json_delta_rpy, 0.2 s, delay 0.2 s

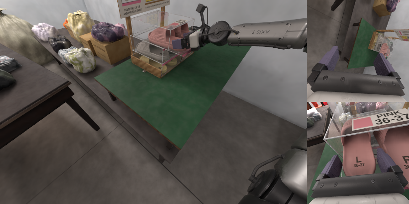R 597 -484 222, 90 22 -37, 24 -97 0, 92. L 505 168 444, 55 -33 -76, 30 -77 56, 94. Base. Head -36 52. Camera 221 -44 452, 50 -36 -79, -59 -81 0

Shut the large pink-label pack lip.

{"right": {"position": {"x": -16.7, "y": -15.9, "z": 0.2}, "rotation": {"roll": -2.9, "pitch": 11.9, "yaw": -0.3}}}
